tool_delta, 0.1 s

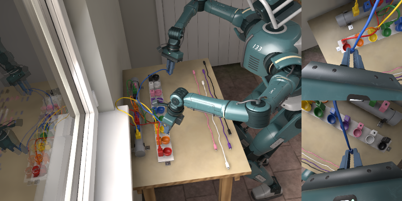R -18 1035 1365, -22 95 -21, -70 -1 71, 12. L -46 1038 949, -31 95 7, 47 8 88, 12. Base. Camera 1182, -8 67 74, 99 11 0

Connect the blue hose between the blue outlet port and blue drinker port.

R538477512502513511488 L521508505497512487488 B500500500
